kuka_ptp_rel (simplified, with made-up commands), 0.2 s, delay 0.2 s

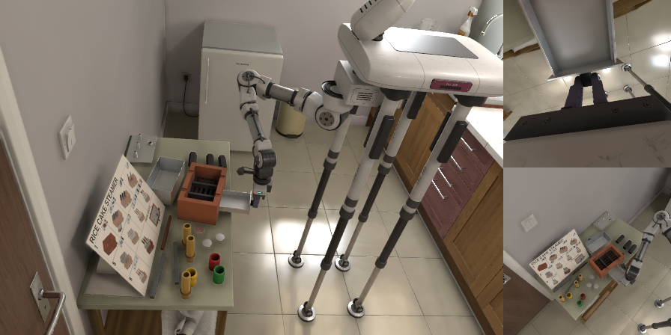R joints 36 93 -116 139 69 -72 113, 501 147 37, 5 0 -100, -11 -99 0, 17. Torso joints 665. Base. Camera 712 1255 1113, -12 -77 -62, -99 6 12

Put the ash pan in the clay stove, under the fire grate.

PTP_REL {A1 0.16, A2 0.13, A3 0.94, A4 -2.51, A5 1.91, A6 0.37, A7 -1.70}
GRIP(11.2)
